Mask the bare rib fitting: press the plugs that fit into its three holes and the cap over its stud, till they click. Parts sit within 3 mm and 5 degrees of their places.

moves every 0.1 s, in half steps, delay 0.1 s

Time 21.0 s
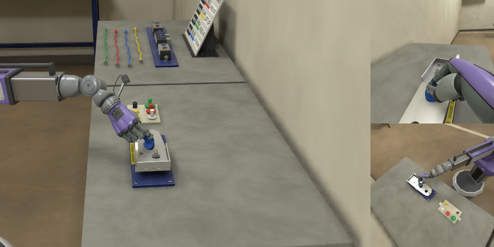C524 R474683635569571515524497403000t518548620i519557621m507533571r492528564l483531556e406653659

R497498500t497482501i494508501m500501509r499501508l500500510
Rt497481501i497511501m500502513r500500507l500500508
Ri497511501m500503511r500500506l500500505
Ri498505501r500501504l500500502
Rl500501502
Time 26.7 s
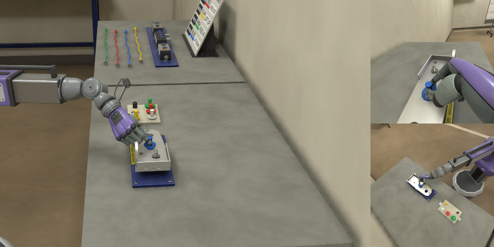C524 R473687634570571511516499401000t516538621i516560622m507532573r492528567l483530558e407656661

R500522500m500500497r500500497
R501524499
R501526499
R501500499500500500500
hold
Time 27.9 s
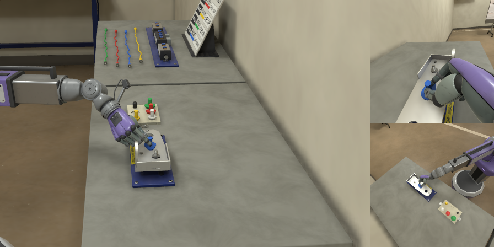C524 R473687634570570511516499401000t518539621i516560622m507532570r492528565l483531557e406657661

R501494499
Rt501519492r499501498
hold
R500496500500500500500
Rt502519491
hold
Rt502513495i502487497r500500499l501500500
Rt500503499i500497499l501500500
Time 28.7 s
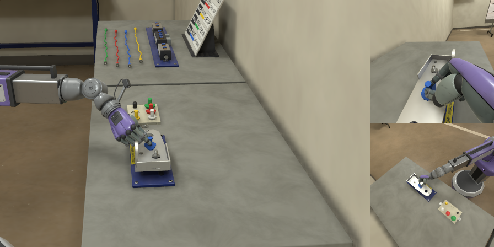C524 R473687634570571511516499401000t517539621i516560622m507532570r492529564l483531557e406656661

Rt500499500i500500499r499500500l500500501
Ri500501500r499500500l500500501
Rt500499500r499500500
Ri500501500r500500499
Rt500498500i500503500l501500500
Rt500497500i500503500
Ri500502499
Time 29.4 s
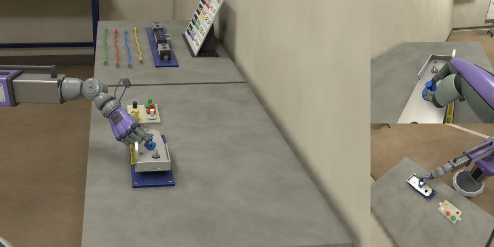C524 R474687634570571511516499401000t517535622i516564622m507532570r492529565l483531557e407656661

Rt500496500i500503500m500502505r500500503l500500505
Rt499494500i499504500m500501506r500499506
Rm500502512r500502509l500501510
R496492499m500502507l500501506
R487476499m500503506r500501504
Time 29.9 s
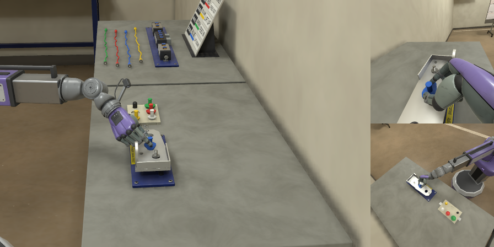C524 R474687634570571511516499401007t516528622i515568623m507533579r492529572l482531564e407656661

R477460506t499499500i500499500m500502504r499501503l500501502
R469452529r499501503l500501502
R469458557500498500500l500501505
R475474588500496500500m499501502r500501502
R481492608500496503500
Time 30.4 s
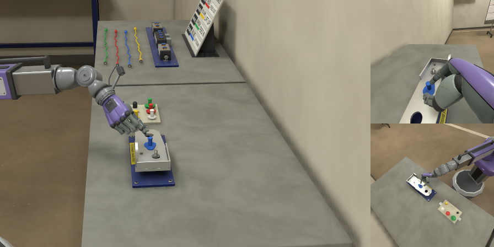C524 R468678642570570511517499401009t515527622i515567623m507536584r491531578l482532569e402649665

R485502618501496501500m500500502
R488502617501496501500
R487502616501494501500m500500501
R488500617
R487502616500494500500
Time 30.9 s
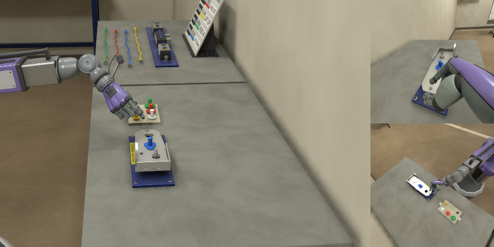C524 R465678671569571514520499402009t515527622i515567623m506536587r491532579l482532570e397649688

R487502616
R485502615501494501500
R487502616
R485502615501494501500
R488504612
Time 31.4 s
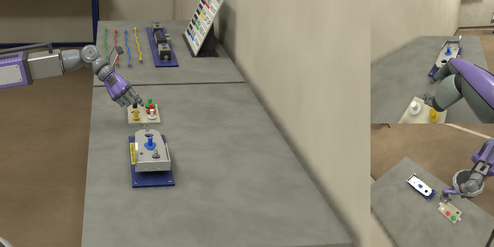C524 R462679700568572516523499403009t515527622i515567623m506536587r491532579l482532570e394649710

R492512591501496501500
R499520569501496501500
R506526537
R507526513
R504516501
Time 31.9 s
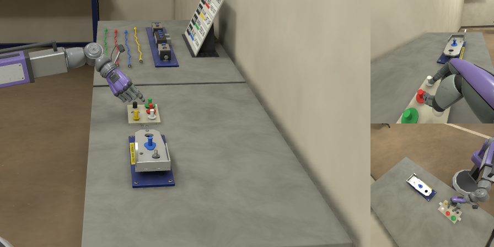C524 R462684718567572518526500403009t515527622i515567623m506536587r491532579l482532570e394652727

hold
hold
R507508501
R516518504
R524528507
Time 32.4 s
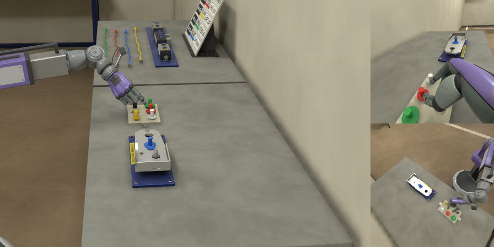C524 R463687719567572518526500404009t515527622i515567623m506536587r491532579l482532570e395654727

R527528507
R523524505
R516518504
R507508501
hold
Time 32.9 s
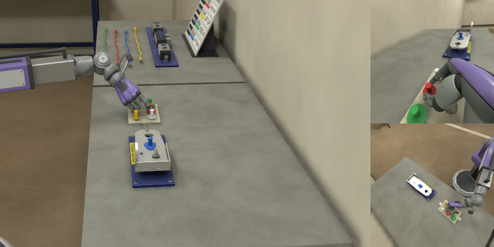C524 R469693720567572518526500404009t515527622i515567623m506536587r491532579l482532570e401660729

hold
Rt500503500
R499498499t500505500i500499500
hold
Rt500504500
Rt500504500i500499500
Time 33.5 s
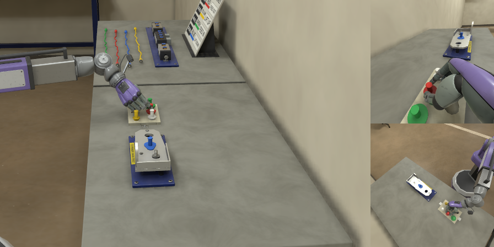C524 R469693720567572518526500404005t515532622i515567623m506536587r491532579l482532570e401660729

Ri500499500
Rt500504500i500499500
Rt500503500i500498500
Rt500503500
Rt500503500i501498500
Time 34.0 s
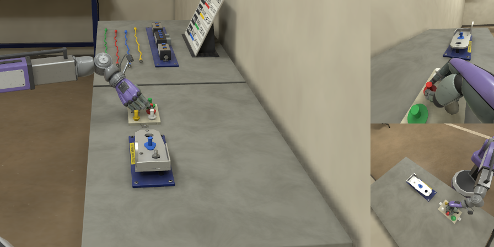C524 R469693720567572518526500404000t515537622i515565623m506536587r491532579l482532570e401660729

Rt500503500i501496499
Rt500499500i501495499
Rt500502499i500497500
Rt501511495i501491498m500499497r500499496l500499498
Rt502520491i502484496m500498496l501499496
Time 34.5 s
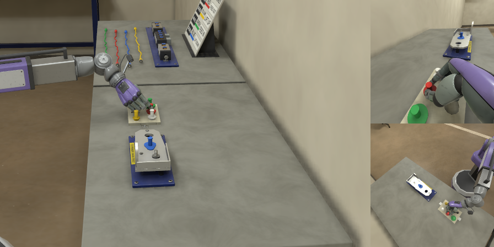C524 R469693720567572518526500404000t515537622i516562622m506536587r491532579l482532570e401660729

Rt502521490i503481494m500498496r500499496
R499488499t502519491i503480494m500498496r500499496l502500496
R499470499t502520491m501498496r500499496l502500496
R499450490m501498496r500499496
R500438475m501499496r500499496l501499496
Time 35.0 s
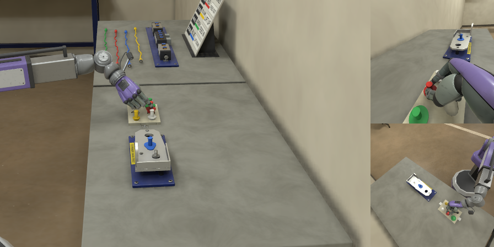C524 R469690720567572518526500404000t515539621i516561622m506534581r491530573l484531563e401658729

R501444448499502499500m500499496r500499496l500499496
R501462419499504499500
R502480401500504500500m500499496r500499496l500500497
R503488391501506499500m500499496r500499496
R503492391
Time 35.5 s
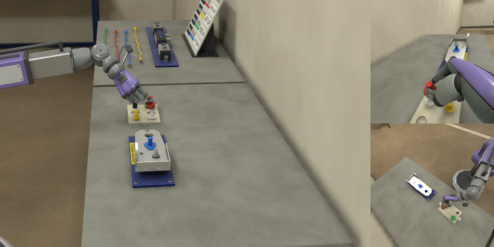C524 R470680704567572517524500403000t515539621i516561622m507533576r492529568l483530558e402650718

R503492394500506500500m500499496r500500496
R502492393500506500500
R503492394500506500500m500500497
R502492393499506499500
R502492393499506499500
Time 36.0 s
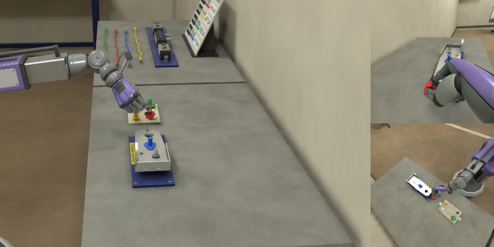C524 R471679677568572514520501402000t515539621i516561622m507532572r492528565l483531557e403648697

R502494401500506500500
R502500415500504500500
R501508436
R500516458
R498514476
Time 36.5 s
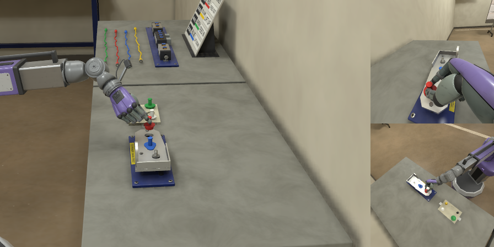C524 R472679656568572512517500402000t515539621i516561622m507532571r492528565l483531557e405648680

R499508490
R499500496500502500500
hold
hold
hold
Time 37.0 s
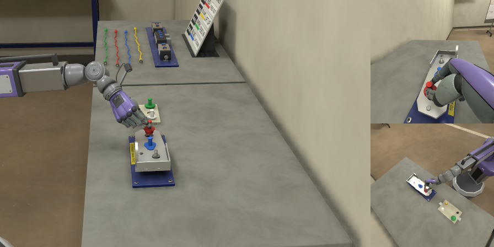C524 R472681654568572512517500401000t515539621i516561622m507532571r492528565l483531557e405650678

R496500499499500499500
R496504499497500497500
R497508497
R499510499
R499510499
R497510500t503520491m500500499r500501497
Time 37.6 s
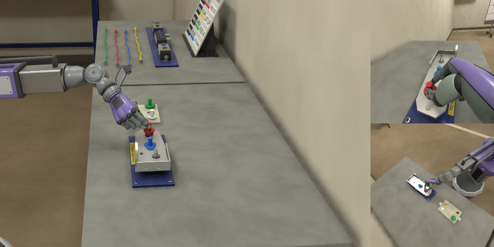C524 R472683654569571511516499401000t515539621i516561622m507532571r492528565l483531557e405652678

R499510499
R499510499
R499510499
R496510499
R497510497
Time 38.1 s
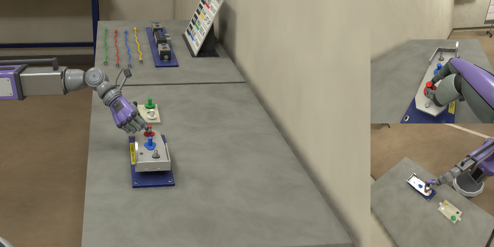C524 R472686654569571511517499401000t515539621i516561622m507532570r492529564l483531557e405655678

R499512499
R499516499
R499520499
R501524499
R501524499
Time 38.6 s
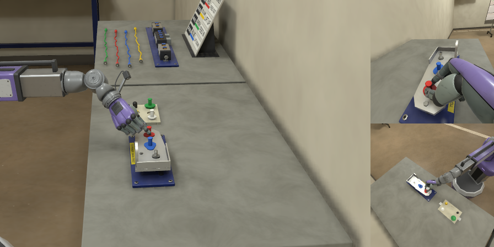C524 R471687654570571511517498401000t518539621i516561622m507532570r492529564l483531557e404656678

R501526499500500503500
R503500497500500503500
hold
R504502499
hold
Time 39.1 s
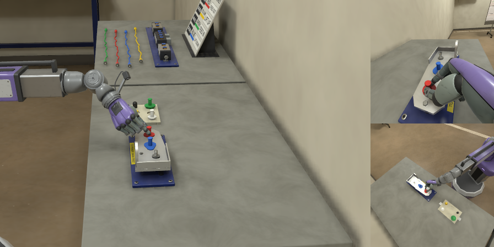C524 R471687654569571510517498401000t519539621i516561622m507532570r492529564l483531557e404656678

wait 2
R501498499
R501494499
hold
R501496499
R501496499
Rt502520491
hold
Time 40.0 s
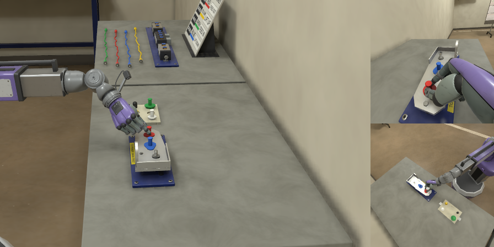C524 R471687654569572511517498401000t518539621i516561622m507532570r492529564l483531557e404656678

R499498499
hold
hold
hold
R499498499
hold
hold
hold
R499498499
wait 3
Rt502517493i503484496r500500499
Rt501506498i501494499l500500501
Rt500499500i500501500r499500500l500500499
Rr499500500l501500500
Ri500501500r500500499l501500500
Rt500499500r501500500
Rt500498499i500502500
Rt499492500i499506501m500500503r500500503l500500502
Rt498491500i499507500m500502506r499501507l499500508
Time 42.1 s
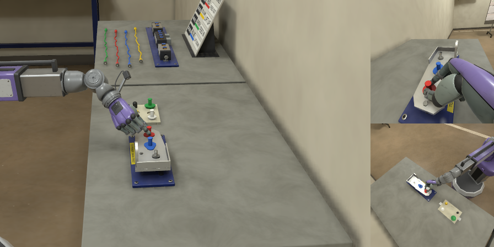C524 R471687654569572510517498401000t519537621i516563622m507532570r493529565l483531556e404656678

Rt497493501i499504501m500501507r499501505l499500507
Ri499500500m499502511l500501510
Ri500498500m499502508r500501503
R496496499m500503505
R490480499t499500500m500501503r499501503l500502504
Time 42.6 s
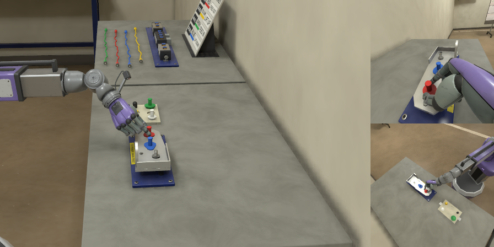C524 R471687654569572510517498401008t516528622i515568623m506534582r492530572l482531566e404656678

R483462500m500501503r499501503l500501502
R473452519500504500500m500500503r499501503l500501502
R464454546501508501500r500500502l501501502
R462470578500512503500
R465490601500514503500
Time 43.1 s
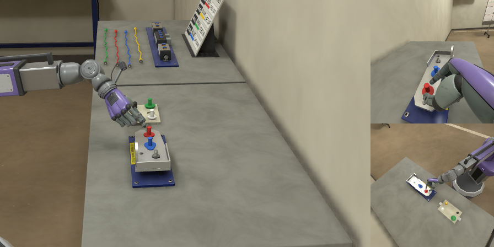C524 R466679658569572509514499401009t515528622i515567623m506536586r491532577l481532570e400649682

R468502615500516503500
R470504616503518503500
R470504616503518503500
R470504616501516504500
R468506618501516504500
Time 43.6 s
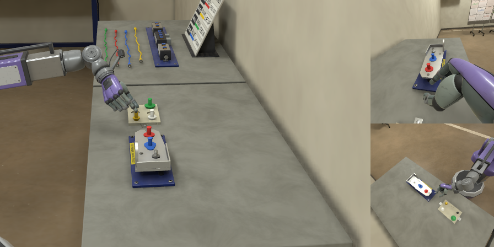C524 R459679685568573500500499400009t515528622i515567623m506536587r491531578l482532570e397648708

R470506616501516504500
R470504616501518504500
R470504616501518504500
R470504616503516503500
R470506613503516503500
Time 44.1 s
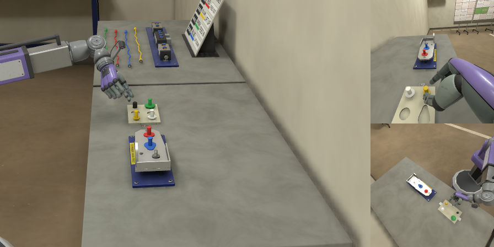C524 R451680713565575490486500401009t515528622i515567623m506536587r491531578l482532570e396648736

R477514598501514504500
R486522576500512503500
R496530544
R504530518
R504520501501500501500
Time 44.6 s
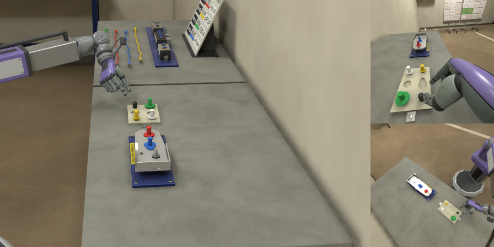C524 R446684735563576483475500403009t515528622i515567623m506536587r491531578l482532570e397651757

hold
hold
hold
R507508496
R515520493
R523530491
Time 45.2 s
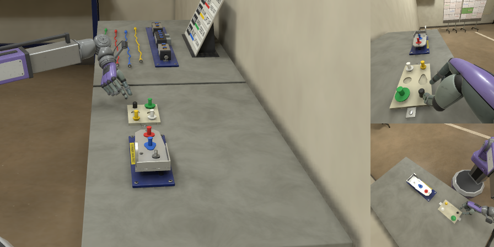C524 R447688735562577484475500403009t515528622i515567623m506536587r491531578l482532570e399653758

R525532491
R521528493
R514520494
R507508496
R503502497
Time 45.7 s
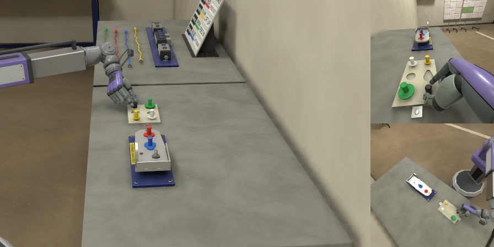C524 R453695733562577484475500403009t515528622i515567623m506536587r491531578l482532570e404660756

hold
Rt500504500i501496500
Rt500505500i501494499
Rt500505500
Rt500505500
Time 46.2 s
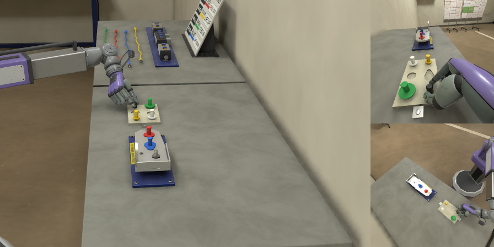C524 R453695733562577484475500403003t515531622i516563622m506536587r491531578l482532570e404660756

Rt500505500i500502500
Rt500502499i499504501
Rt500506497i500497499m500499498r500499498l501500498
Rt501512495i501490498m500498496r500499496l501499496
R499488499t501512495i502488497m500498496l502499496
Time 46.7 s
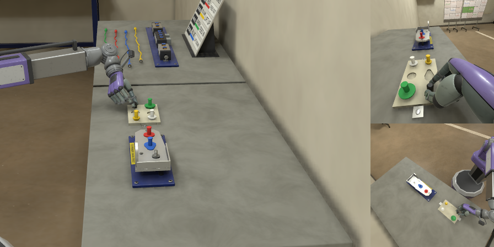C524 R453695733562577484475500403000t515536621i516564622m506535586r492531577l482532569e404660756

R499468499m500498496r500499496l502499496
R501444490t501511496m500498496r500499496l502500496
R503428475500502500500m500499496r500499496l501499496
R511434446500506500500m500499496r500499496l501499496
R518452416499510499500m500499496r500499496l501499496
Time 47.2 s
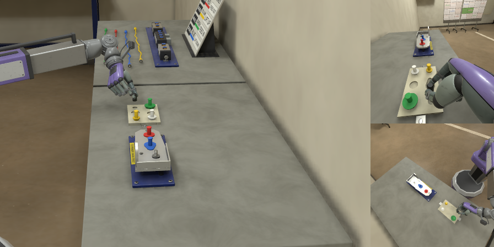C524 R454684730562577483474500403000t515537621i516563622m507533579r492530572l483531562e405652755

R525474395499512499500m500499496r500499496
R526484385500514500500m500499496r500499496
R526488385500514500500t502511496m500499496r500500496l500501499
R526488385500514500500
R525488384499514499500m500500497r500500496l500501499
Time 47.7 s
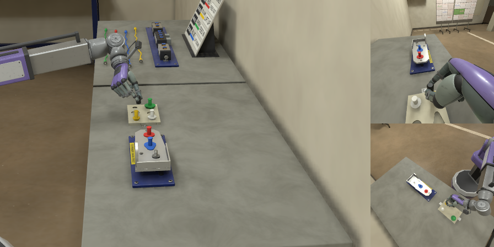C524 R460679704560577477464500407000t515537621i516563622m507532574r492529567l484530558e413646736

R525488384499514499500
R525488384499514499500
R526488382500514500500m500501498r500500497
R525488384500514500500
R526488385500514500500
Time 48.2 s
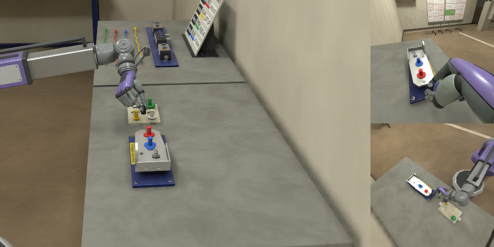C524 R467677675556577470453500412000t516537621i516563622m507532571r492528564l483531557e423644714

R526488385499514499500
R526490385499514499500
R525490384499514499500
R525488384500514500500
R525488384500512500500
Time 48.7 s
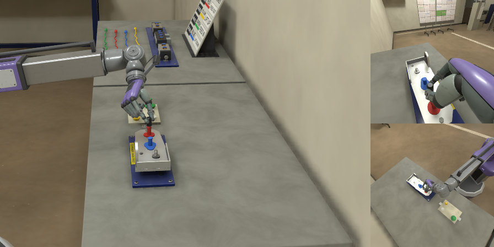C524 R474675647553577464443500418000t516537621i516563622m507533570r492528564l483531557e434642691

R525488384499514499500
R523494394499512499500
R519506412499510499500
R512516433
R505522460
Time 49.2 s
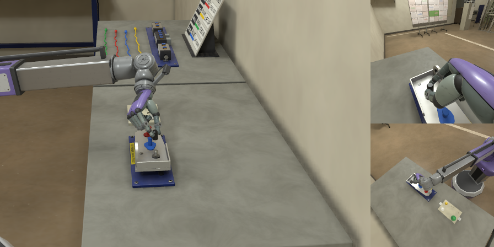C524 R480675621549577459436500424000t516537621i516563622m507533570r492528564l483531557e445641669

R501518479
R500510492
hold
R497498500
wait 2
R499500501497500506500
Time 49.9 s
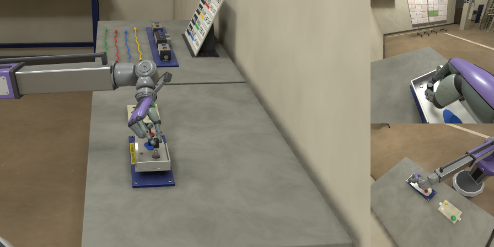C524 R480678617549577458435500424000t516537621i516563622m507533570r492528564l483531557e447645664

R497504503496500510500
R499508501497500509500
R497508500
R497508500
R497510500
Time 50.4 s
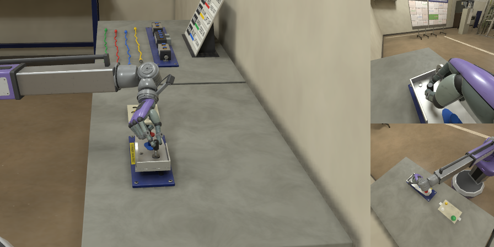C524 R480680617545578457435495424000t516537621i516563622m507533570r492528564l483531557e448646665

R499510499
R499498499
hold
hold
hold
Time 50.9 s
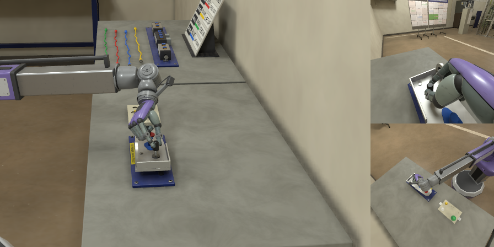C524 R480681618545578457435495424000t516537621i516562622m507533570r492528564l483531557e448647665

hold
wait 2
R497496497
hold
R497494497
R497494497
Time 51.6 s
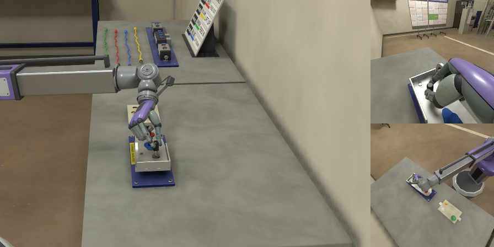C524 R480680617545578457435495424000t516537621i516562622m507533570r492528564l483531557e448647665

hold
hold
hold
R499500499
R499506499
R499510499
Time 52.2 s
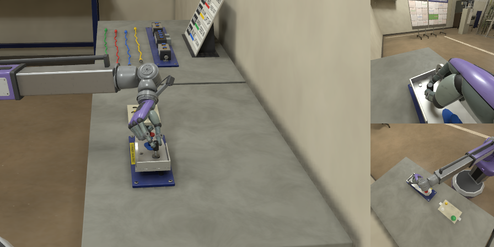C524 R480680617545578457435495424000t516537621i516562622m507533570r492528564l483531557e448647665

R497510500
R497510500
R497510500
R499510499
R499508499
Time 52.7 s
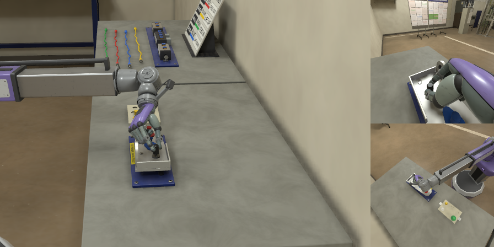C524 R480683617545578457435495424000t516537621i516562622m507533570r492528564l483531557e448649665

hold
hold
hold
Rt503517493i502484496m500500501r499501499
R497502497t505528486i505473490l501500502
R497508497t505530483i506468487l501500501
